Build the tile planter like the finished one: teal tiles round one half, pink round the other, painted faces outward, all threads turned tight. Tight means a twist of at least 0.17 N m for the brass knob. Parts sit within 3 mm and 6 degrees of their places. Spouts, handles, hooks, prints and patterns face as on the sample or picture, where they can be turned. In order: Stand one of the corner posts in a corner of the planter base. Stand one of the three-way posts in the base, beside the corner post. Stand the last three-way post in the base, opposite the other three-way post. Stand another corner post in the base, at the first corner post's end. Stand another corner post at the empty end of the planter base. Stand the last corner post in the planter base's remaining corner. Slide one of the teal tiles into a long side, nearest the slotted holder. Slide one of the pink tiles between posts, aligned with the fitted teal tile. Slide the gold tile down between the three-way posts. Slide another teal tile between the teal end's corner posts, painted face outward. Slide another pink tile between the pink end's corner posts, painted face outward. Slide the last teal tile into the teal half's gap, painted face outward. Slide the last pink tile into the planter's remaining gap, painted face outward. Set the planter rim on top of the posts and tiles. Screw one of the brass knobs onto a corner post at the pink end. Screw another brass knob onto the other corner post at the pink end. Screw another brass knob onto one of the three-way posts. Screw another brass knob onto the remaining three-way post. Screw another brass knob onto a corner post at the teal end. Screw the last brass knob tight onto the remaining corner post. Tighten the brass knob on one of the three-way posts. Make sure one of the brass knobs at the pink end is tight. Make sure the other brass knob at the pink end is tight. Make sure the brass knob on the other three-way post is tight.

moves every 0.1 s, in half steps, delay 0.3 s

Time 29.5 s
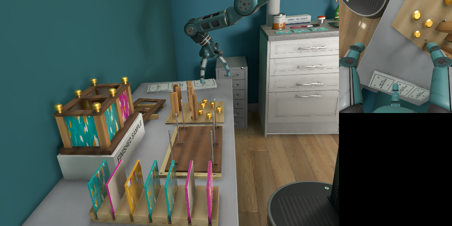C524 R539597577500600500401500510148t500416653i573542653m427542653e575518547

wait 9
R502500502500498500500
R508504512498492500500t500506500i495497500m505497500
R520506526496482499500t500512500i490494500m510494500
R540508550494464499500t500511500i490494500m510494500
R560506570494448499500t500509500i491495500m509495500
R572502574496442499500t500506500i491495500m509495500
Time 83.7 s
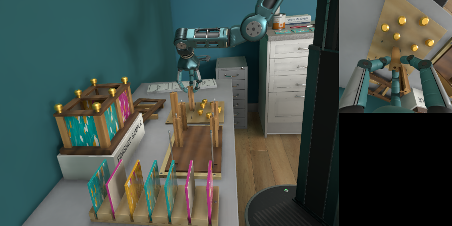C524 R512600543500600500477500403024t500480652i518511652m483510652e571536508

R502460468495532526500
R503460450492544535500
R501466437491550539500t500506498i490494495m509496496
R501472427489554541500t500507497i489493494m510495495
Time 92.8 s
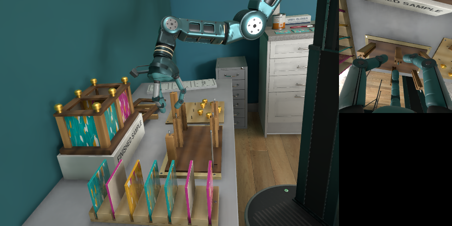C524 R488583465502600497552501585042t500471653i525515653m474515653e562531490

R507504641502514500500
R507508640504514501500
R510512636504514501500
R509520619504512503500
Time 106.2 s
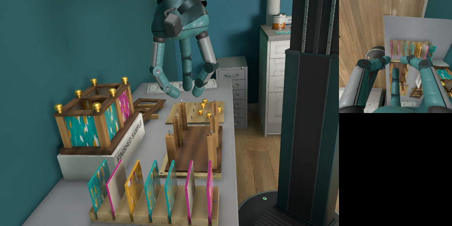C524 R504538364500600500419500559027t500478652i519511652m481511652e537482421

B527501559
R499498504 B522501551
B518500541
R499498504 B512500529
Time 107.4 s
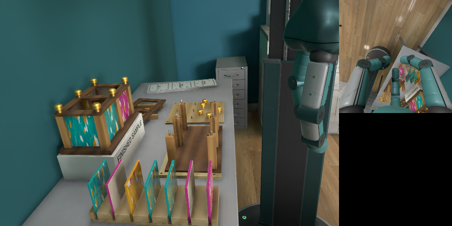C524 R536537316500600499404500530027t500478652i519511652m481511652e547483379

R497498504 B557497450
B549497457
B537498468
B522499483
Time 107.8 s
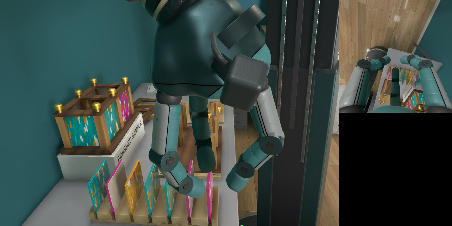C524 R500539304500600500409500542027t500478652i519511652m481511652e521482367

R510496500
hold
R511494504
hold
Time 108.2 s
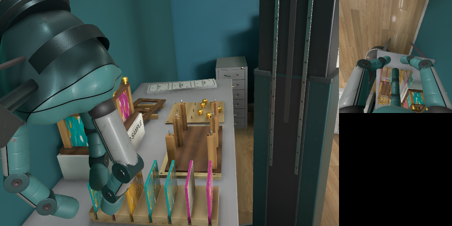C524 R475538301501600500414501551027t500478652i519511652m481511652e503482361

hold
hold
hold
hold
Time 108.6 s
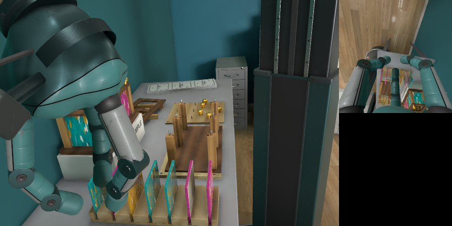C524 R477537302500600500414500551027t500478652i519511652m481511652e503482361

hold
hold
R494506513500502498500
R485518528503504496500
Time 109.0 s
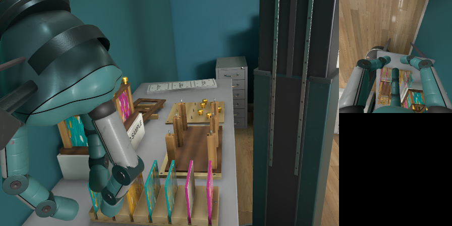C524 R476538301500600500414500551027t500478652i519511652m481511652e503482361

R469538561503510494500
R459550590501514494500
R453560613499520496500
R452562621496522497500
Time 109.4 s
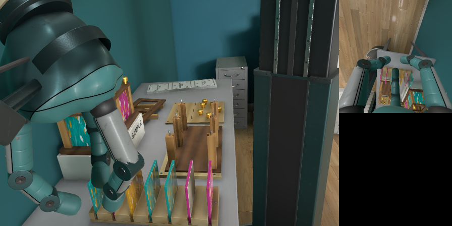C524 R475539304501600501415501552027t500478652i519511652m481511652e502485363

R453564626496524497500
R455564626496526497500
R457562624496526499500
R459560625494526501500
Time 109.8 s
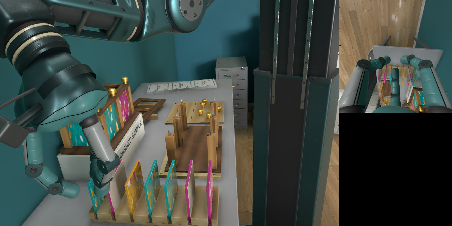C524 R466551325504600499422504563027t500478652i519511652m481511652e500505378

R461558627493524503500
R462558629493524505500
R462558629493526505500
R463560627491526504500
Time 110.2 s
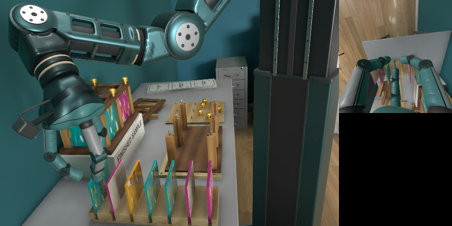C524 R457564351505600494435507576027t500478652i519511652m481511652e501520397

R465562626491528506500
R468564618490528508500
R476564599490526508500
R483558572493520507500
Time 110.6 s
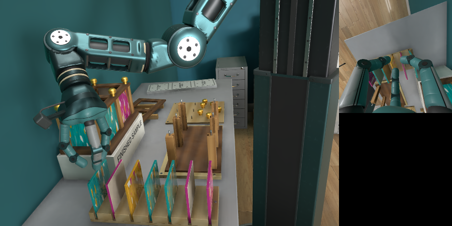C524 R449576377500599487450511586027t500478652i519511652m481511652e504528414

R491544539495512505500
R498530514
R500516500
hold
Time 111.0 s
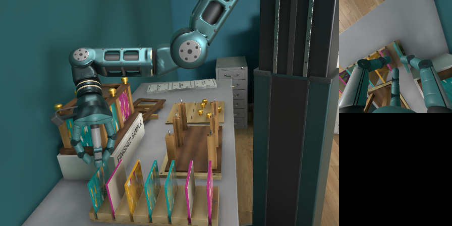C524 R443589398493598481465516592027t500478652i519511652m481511652e507531425

hold
hold
hold
R498506498
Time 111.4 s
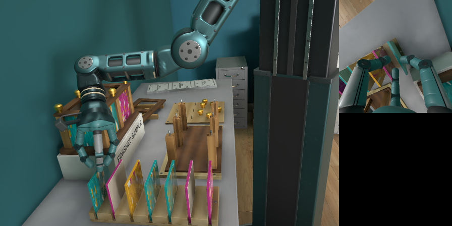C524 R443593400491598480467516593027t500478652i519511652m481511652e508532426

R497514495t500503500i498499500m502499500
R496526497502500500500t500505500i496498500m504498500
R498532498t500505500
R500528500t500505500i496498500m504498500
